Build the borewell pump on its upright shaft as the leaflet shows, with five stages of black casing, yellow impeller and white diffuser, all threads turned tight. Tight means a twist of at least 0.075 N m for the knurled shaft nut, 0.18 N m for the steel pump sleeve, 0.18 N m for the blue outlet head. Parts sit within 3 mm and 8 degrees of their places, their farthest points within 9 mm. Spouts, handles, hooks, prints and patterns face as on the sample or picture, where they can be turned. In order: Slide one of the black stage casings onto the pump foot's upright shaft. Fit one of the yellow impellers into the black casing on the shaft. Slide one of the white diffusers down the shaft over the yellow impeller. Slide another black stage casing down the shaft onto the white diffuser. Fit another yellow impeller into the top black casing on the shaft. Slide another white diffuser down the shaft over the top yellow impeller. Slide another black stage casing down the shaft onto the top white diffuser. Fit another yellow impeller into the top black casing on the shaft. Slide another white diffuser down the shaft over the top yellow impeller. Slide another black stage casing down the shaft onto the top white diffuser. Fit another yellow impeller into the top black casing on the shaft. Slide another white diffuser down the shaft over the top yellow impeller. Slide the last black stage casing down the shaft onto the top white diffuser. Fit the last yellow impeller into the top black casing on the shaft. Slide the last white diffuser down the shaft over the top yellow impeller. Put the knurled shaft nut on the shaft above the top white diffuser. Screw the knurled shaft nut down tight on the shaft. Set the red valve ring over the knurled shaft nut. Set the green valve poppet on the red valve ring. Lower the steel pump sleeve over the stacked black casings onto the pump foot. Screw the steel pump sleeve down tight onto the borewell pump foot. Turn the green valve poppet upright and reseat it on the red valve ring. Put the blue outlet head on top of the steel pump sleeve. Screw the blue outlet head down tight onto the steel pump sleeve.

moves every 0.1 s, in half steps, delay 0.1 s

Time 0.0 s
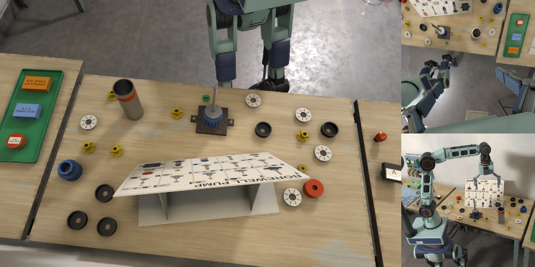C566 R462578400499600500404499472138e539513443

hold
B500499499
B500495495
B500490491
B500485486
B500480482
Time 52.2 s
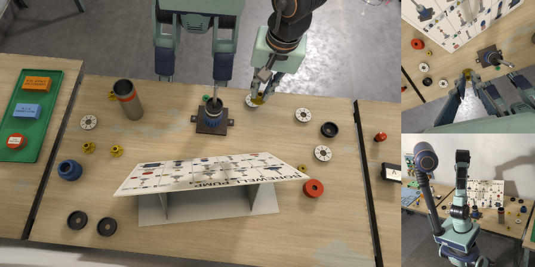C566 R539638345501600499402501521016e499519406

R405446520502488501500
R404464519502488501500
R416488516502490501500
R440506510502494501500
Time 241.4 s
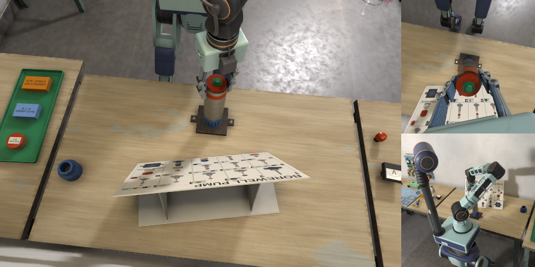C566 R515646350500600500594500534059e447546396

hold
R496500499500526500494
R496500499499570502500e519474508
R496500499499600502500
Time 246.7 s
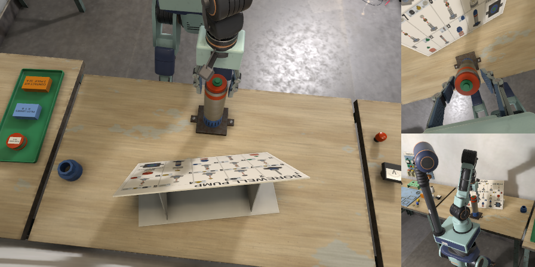C566 R515647349500600500400500494072e484519409

R498500499500394500500e464512491
R500500500500396500500
R500500500501396498500
R500500500500396500500
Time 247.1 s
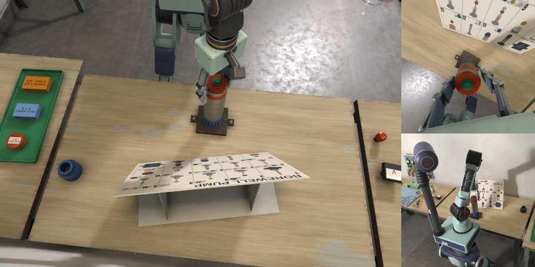C566 R515647349500600500434500425072e476522407

R500502500500396500500e458522488
R500502503500396500500
R498500499501396498500
R500500500503394500500
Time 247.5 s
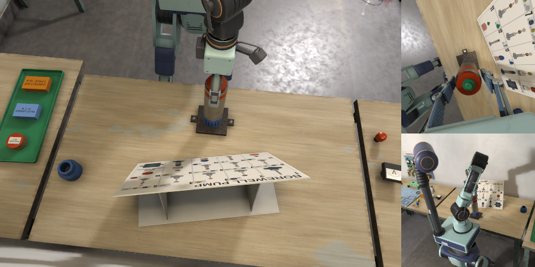C566 R515647350500600500508500400072e467527404

R500502500500396500500e453534482
R500500500500402500500
R500500500500442500500
R501500498500478500500
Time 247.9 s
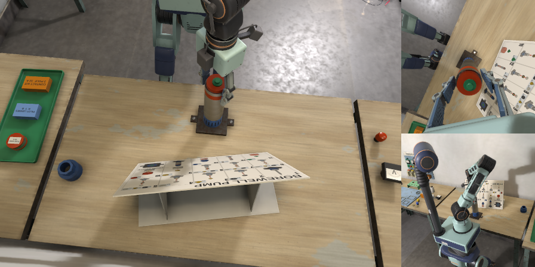C566 R515646349500600500572500431072e458533401

hold
hold
R499500502500502500483
hold
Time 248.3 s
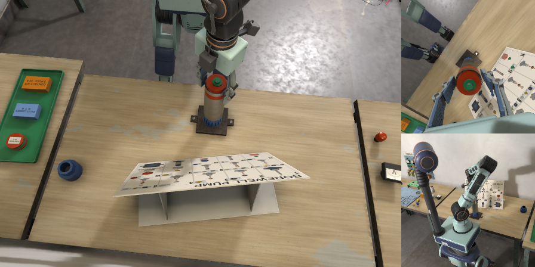C566 R515646349500600500575500434072e458533401

hold
hold
hold
R497502503
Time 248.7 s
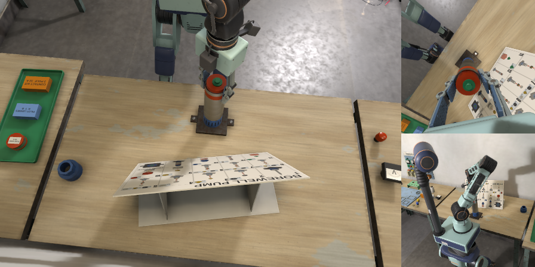C566 R515646349500600499575499433059e458533401

R497502503502508501494
R497502503502546501500
R497502503502586501500
R497502503502606501500
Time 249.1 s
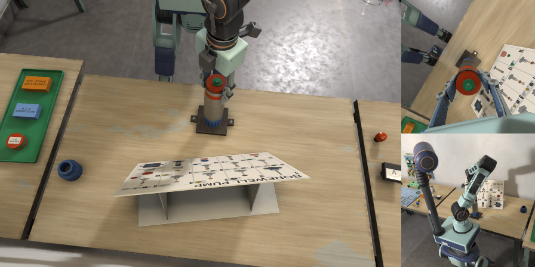C566 R515646349500600500557499418059e463530403

R497500503502610501500e545472514
R499500502500610503500
R499500502500610503500
R499500502500610503500
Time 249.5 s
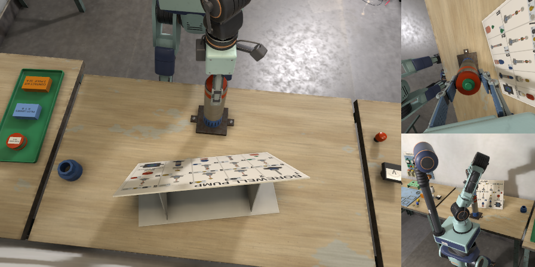C566 R515647349500600500480500402059e473524406

R499500502500610500500e539482509
R500500500499610502500
R498500499499610502500
R498500499499608502500
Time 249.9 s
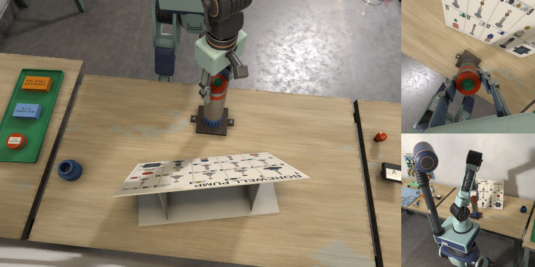C566 R515647350501600500414501449059e481520408

R498500499500606503500
R498498499500608503500e526494506
R498498499500612503500
R497498497500610503500
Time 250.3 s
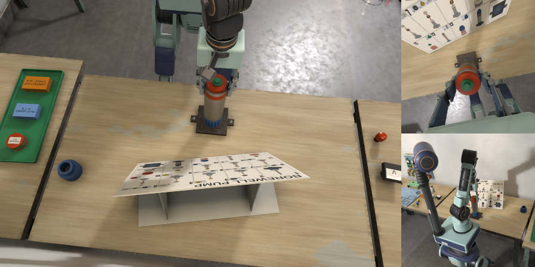C566 R515647350501600500404501529059e487518410

R496498499500606503500
R496498499500610503500
R496498499500610503500
R496498499502610504500
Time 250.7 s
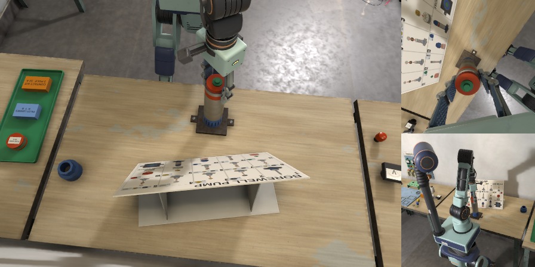C566 R515647349501600500456501590059e493517411

R496498499502608504500
R494498501503610503500e514498501
R496498502502610501500
R499498502500616500500
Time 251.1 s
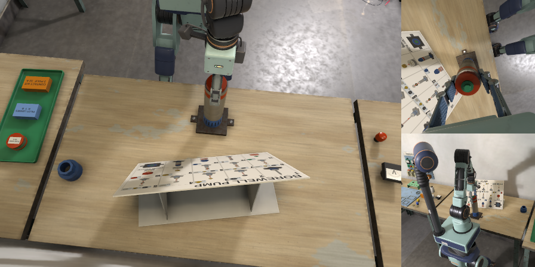C566 R515647349501600500533500594059e497517412

R497498500502606501500
R500498500500570503505
R501498498502530501504
R501500498500510500500
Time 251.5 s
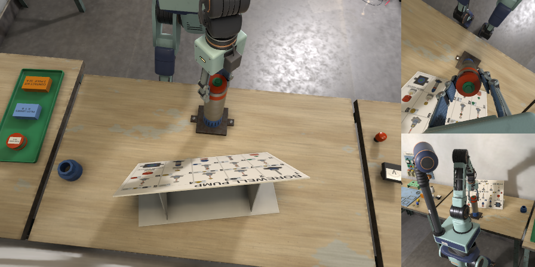C566 R515647350500600500580500560059e499517412

hold
hold
hold
R500500500500504500513
hold
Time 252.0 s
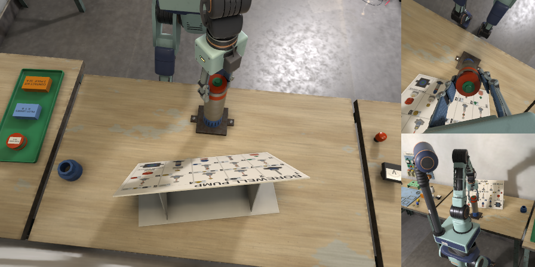C566 R515647350500600500580500559059e499517412

hold
R500500500
hold
hold
R500500500
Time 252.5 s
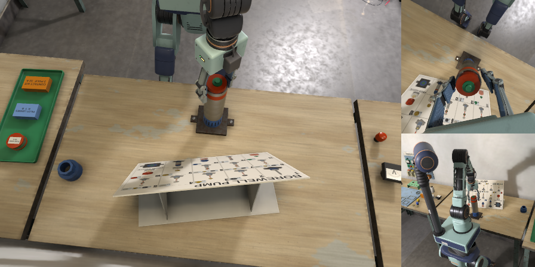C566 R515647349500600500581500558072e499517412

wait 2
R500486500500492500500
R500472500500480500500
R500462500500472500500
R501458498500466500500
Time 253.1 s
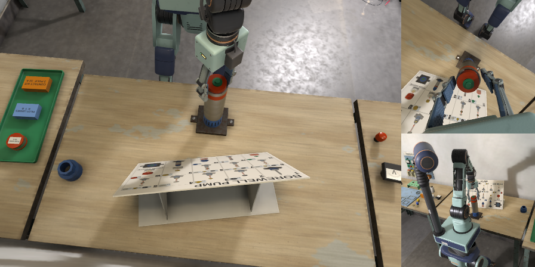C566 R515642349500600500573500568072e499515415

R501454498500462500500
R501452498500462500500
R500460500501470498500
R500470500501478498500
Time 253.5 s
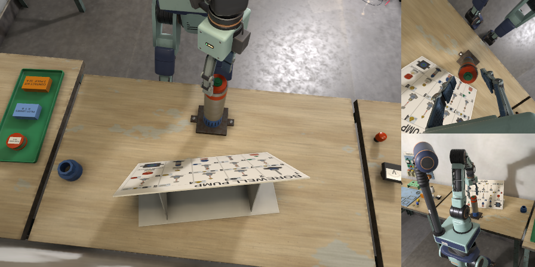C566 R515632349500600500553500585072e499514421

R501482498500486500500
hold
hold
hold
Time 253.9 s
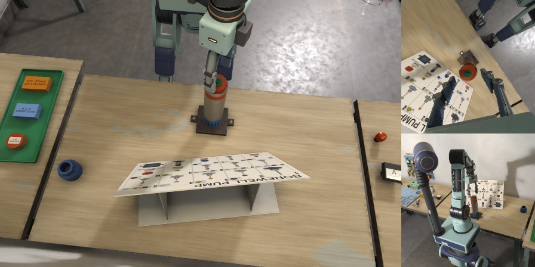C566 R515630349500600500548500588072e499513422

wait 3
R500500500500500500460
R500500500500500500460
R500500500500500500460
R500500500500500500460
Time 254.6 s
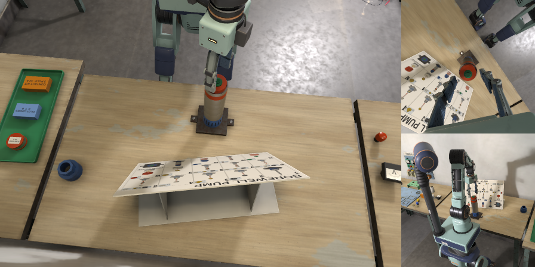C566 R515630349500600500548500588056e499513422

R500500500500500500471
hold
hold
hold
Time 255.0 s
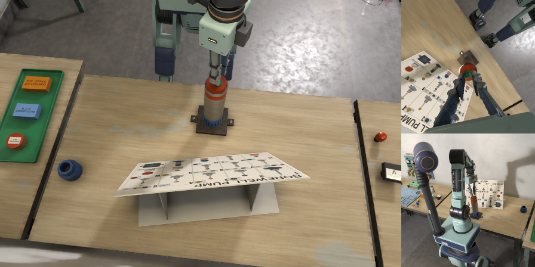C566 R515630349500600500548500588021e499513422

R500504500
R500510500
R500516500
R500516500
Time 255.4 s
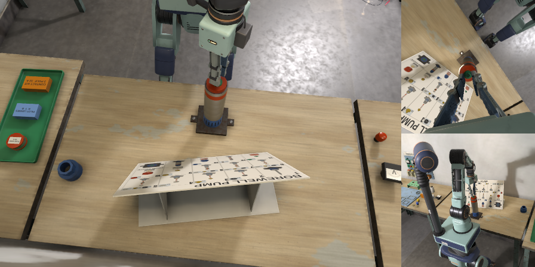C566 R515632349500600500548500588021e499514421

R500512500
hold
hold
R498500499500500500488
hold
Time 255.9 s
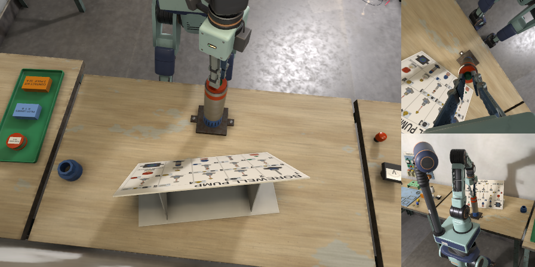C566 R515633349500600500548500588021e499514420

R500500500
hold
hold
hold
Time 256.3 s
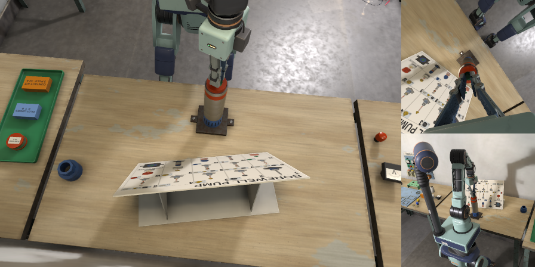C566 R515633349500600500548500588013e499514420

R500500500500500500495
R500500500500500500504
hold
hold
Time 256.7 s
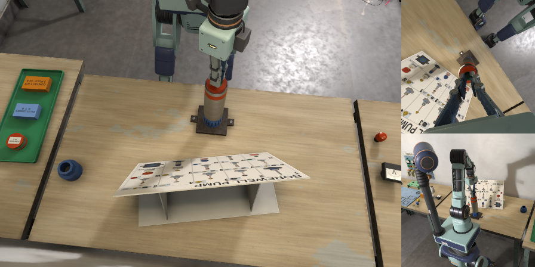C566 R515633349500600500548500588013e499514420

hold
hold
R500486500
R500470500
R500464500
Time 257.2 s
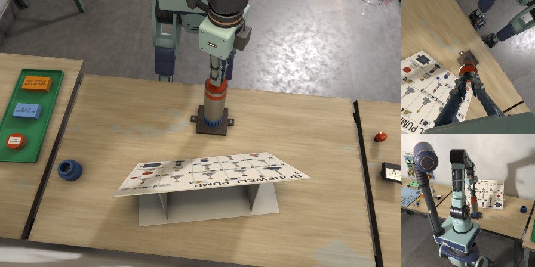C566 R515630349500600500548500588013e499513422

R500468500
R500482500
R500492500
hold
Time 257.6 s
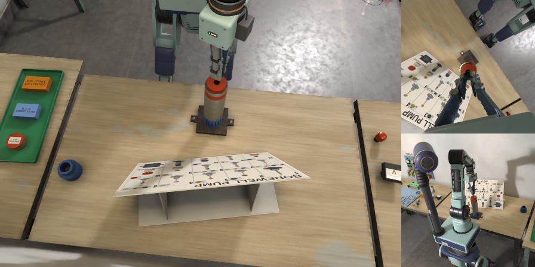C566 R515626349500600500548500588013e499513424

R500500500
R498498499
R485488496495500493500
R470478493492500485500
R457480493488500477500
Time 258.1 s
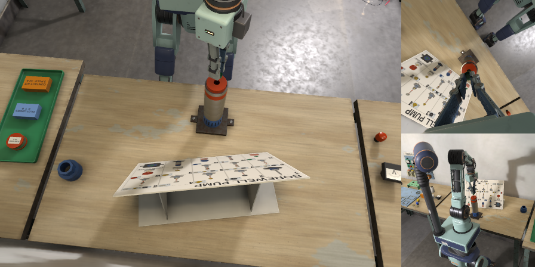C566 R512623348505600497548500588013e498512427

R454492490486500473500
R452514489486500473500
R446532487485500472500
R442558486483500473500
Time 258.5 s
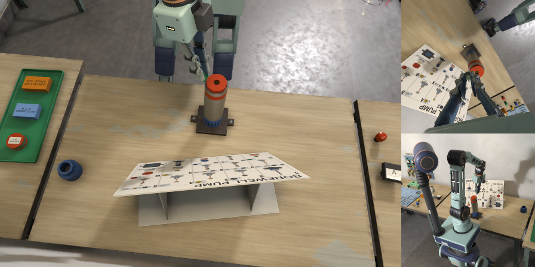C566 R501625346525596487548499588013e494512429

R439578486483500473500e440518447
R443590487483500473500
R448592488483500473500
R452594489483500473500
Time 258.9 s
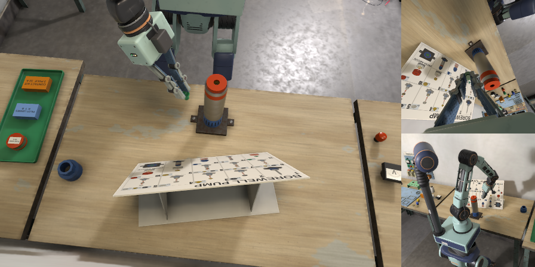C566 R489644343545586476548499588013e478518415

R454594490483500473500
R454594490483500473500
R454592490484500476500
R454592490484500476500
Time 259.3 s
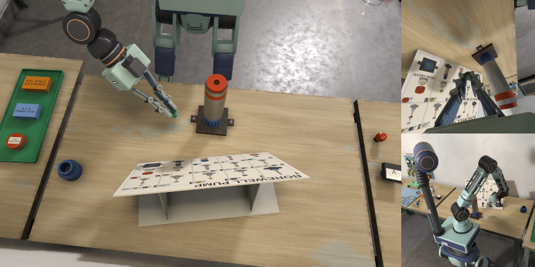C566 R479664341561572467548499588013e451537404

R455590491485500474500e384626487
R464574493487502479500e410608498
R474556497490502484500
R487538497494502492500
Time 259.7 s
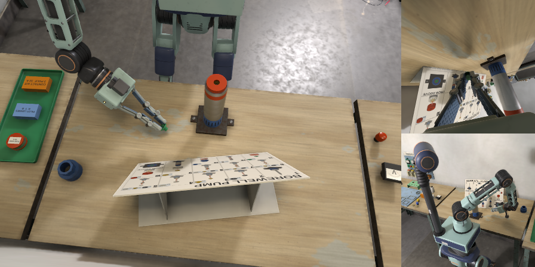C566 R471680339572557461548500588013e431560402

R496528499
R500522500
R500524500
R500524500
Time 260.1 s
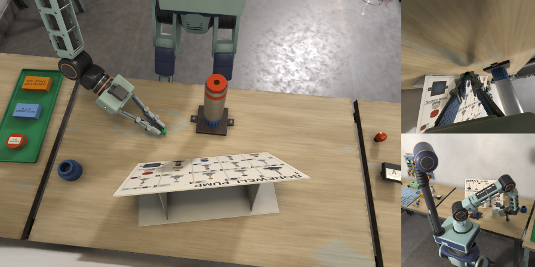C566 R471686339573556460549500587013e429566401

R500522500
R500512500
hold
hold
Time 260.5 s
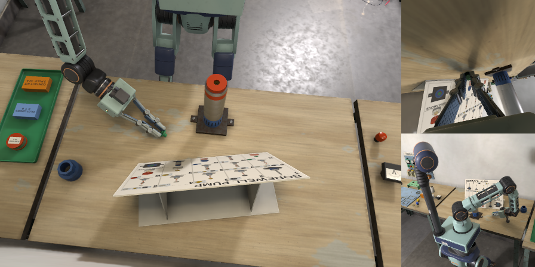C566 R471689339572556460549500587013e428569400

hold
hold
R500500500500500500530
hold
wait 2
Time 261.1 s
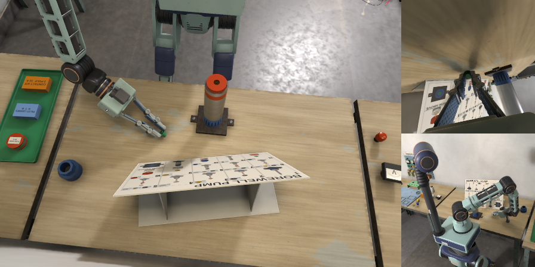C566 R471689339572556460549500587028e428568400

hold
hold
hold
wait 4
R503500500505498507500
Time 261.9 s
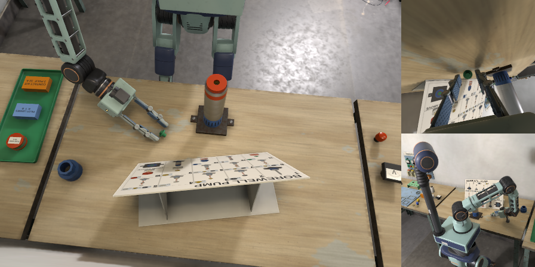C566 R471689339572556460549500587043e428568400

R504498498510498516500
R505498497515500526500
R505498497517500530500
R507498498517500532500
